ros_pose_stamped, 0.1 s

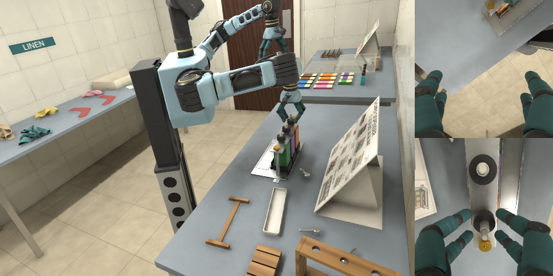R 450 60 171, 0 0 -100, -85 52 0, 33, tips 18 -24 131, 19 24 131, -19 24 131, -19 -24 131. L 439 288 401, 0 0 -100, -93 -36 0, 112, tips 19 66 131, 19 -67 131, -19 -66 131, -19 66 131. Base. Camera 153 -1004 686, -7 89 -46, 99 -1 -17
right_pose: {position: {x: 0.4500, y: 0.0595, z: 0.1711}, orientation: {x: -0.489, y: 0.872, z: 0.002, w: 0.000}}
right_gripper: {position: 0.0325}
right_thumb: {thumb_x: 0.0185, thumb_y: -0.0243, thumb_z: 0.1312}
right_index: {index_x: 0.0186, index_y: 0.0244, index_z: 0.1309}
right_middle: {middle_x: -0.0186, middle_y: 0.0243, middle_z: 0.1311}
right_ring: {ring_x: -0.0186, ring_y: -0.0243, ring_z: 0.1310}
left_pose: {position: {x: 0.4386, y: 0.2882, z: 0.4010}, orientation: {x: -0.824, y: 0.567, z: 0.000, w: 0.001}}
left_gripper: {position: 0.1117}
left_thumb: {thumb_x: 0.0186, thumb_y: 0.0662, thumb_z: 0.1311}
left_index: {index_x: 0.0186, index_y: -0.0666, index_z: 0.1306}
left_middle: {middle_x: -0.0186, middle_y: -0.0659, middle_z: 0.1307}
left_ring: {ring_x: -0.0186, ring_y: 0.0658, ring_z: 0.1310}
base: {forward: 0.0000, left: 0.0000, turn_left: 0.000}

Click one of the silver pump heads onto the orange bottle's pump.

right_pose: {position: {x: 0.4543, y: 0.0578, z: 0.2095}, orientation: {x: -0.493, y: 0.870, z: 0.001, w: 0.000}}
right_gripper: {position: 0.0343}
right_thumb: {thumb_x: 0.0185, thumb_y: -0.0252, thumb_z: 0.1312}
right_index: {index_x: 0.0186, index_y: 0.0247, index_z: 0.1314}
right_middle: {middle_x: -0.0186, middle_y: 0.0247, middle_z: 0.1309}
right_ring: {ring_x: -0.0186, ring_y: -0.0252, ring_z: 0.1310}
left_pose: {position: {x: 0.4383, y: 0.2880, z: 0.4012}, orientation: {x: -0.824, y: 0.567, z: 0.000, w: 0.002}}
left_gripper: {position: 0.1114}
left_thumb: {thumb_x: 0.0186, thumb_y: 0.0662, thumb_z: 0.1307}
left_index: {index_x: 0.0186, index_y: -0.0665, index_z: 0.1306}
left_middle: {middle_x: -0.0186, middle_y: -0.0658, middle_z: 0.1308}
left_ring: {ring_x: -0.0186, ring_y: 0.0651, ring_z: 0.1313}
base: {forward: -0.0001, left: 0.0002, turn_left: 0.000}
